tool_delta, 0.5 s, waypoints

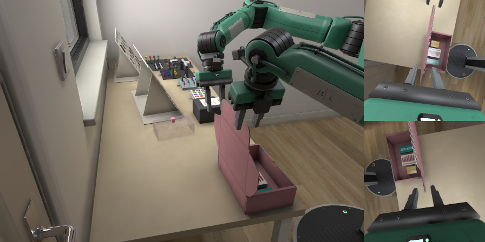R 102 411 839, 6 95 -32, -98 -1 -22, 34. L 152 342 607, -6 95 32, 98 -1 22, 35. Base. Camera 625, -1 48 88, 100 3 0

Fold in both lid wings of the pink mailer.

R501500530500500500500 L499501528500500500500 B500500500
